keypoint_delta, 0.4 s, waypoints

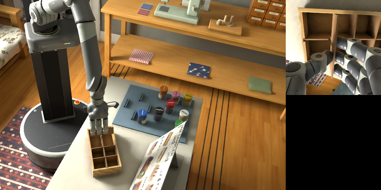R -123 1184 971, 3 99 -13, 23 -14 -96, 0, tips 0 -12 176, 30 10 177, 0 9 178, -30 8 178. Base. Camera 2087, 6 69 72, 100 -8 0

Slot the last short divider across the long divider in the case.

R499504500501500499501500499t500518491i500491496m500489495r500491496
